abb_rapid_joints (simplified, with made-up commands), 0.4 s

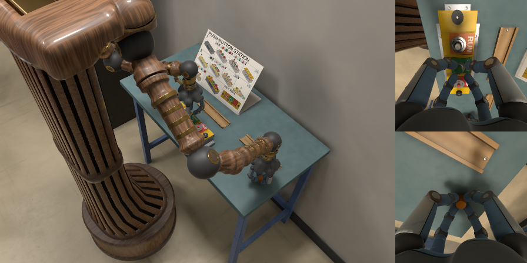R joints 102 62 -118 90 59 -65 117, 401 -652 29, 0 0 -100, -42 -91 0, 24, tips 0 -22 179, 23 0 179, 0 22 180, -23 0 179. L joints -2 16 -62 101 14 -108 -73, 384 -176 115, 0 0 -100, 77 64 0, 31, tips 0 26 178, 26 0 178, 0 -25 178, -24 0 178. Torso joints 638. Base. Camera -415 -1074 1458, 43 45 -78, 73 -68 1
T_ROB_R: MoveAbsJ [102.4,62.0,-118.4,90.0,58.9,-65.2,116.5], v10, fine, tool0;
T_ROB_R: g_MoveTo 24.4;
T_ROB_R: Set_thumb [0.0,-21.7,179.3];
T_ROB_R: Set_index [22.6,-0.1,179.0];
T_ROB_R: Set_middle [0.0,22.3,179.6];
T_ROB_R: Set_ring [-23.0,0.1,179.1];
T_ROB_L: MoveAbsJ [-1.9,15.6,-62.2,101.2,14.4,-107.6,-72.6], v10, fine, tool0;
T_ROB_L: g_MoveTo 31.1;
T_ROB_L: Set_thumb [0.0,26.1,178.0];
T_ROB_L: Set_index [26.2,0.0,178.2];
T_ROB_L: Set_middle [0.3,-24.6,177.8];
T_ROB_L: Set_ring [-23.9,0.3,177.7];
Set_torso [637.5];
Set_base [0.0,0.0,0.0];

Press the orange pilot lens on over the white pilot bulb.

T_ROB_R: MoveAbsJ [102.9,62.6,-118.2,91.5,58.8,-65.8,116.9], v30, fine, tool0;
T_ROB_R: g_MoveTo 7.6;
T_ROB_R: Set_thumb [0.0,-14.4,176.0];
T_ROB_R: Set_index [13.1,-0.1,174.8];
T_ROB_R: Set_middle [0.1,11.4,174.6];
T_ROB_R: Set_ring [-13.7,0.1,174.8];
T_ROB_L: MoveAbsJ [12.1,10.1,-61.5,106.3,9.5,-110.4,-87.0], v300, fine, tool0;
T_ROB_L: g_MoveTo 36.7;
T_ROB_L: Set_thumb [0.0,28.5,178.3];
T_ROB_L: Set_index [28.8,0.0,178.9];
T_ROB_L: Set_middle [0.3,-27.8,178.2];
T_ROB_L: Set_ring [-28.4,0.3,178.5];
Set_base [-0.1,-0.1,0.0];
